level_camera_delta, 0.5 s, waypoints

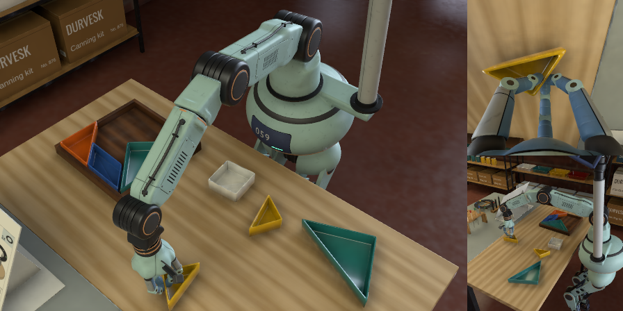R -159 1096 701, 11 99 2, -96 11 -25, 0, tips 0 -12 146, 5 3 146, -5 3 146. Base. Camera 1130, 0 70 72, 100 -1 0

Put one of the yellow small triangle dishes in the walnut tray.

R479426555500519500524t500522486i473484476m527484476 B500500500
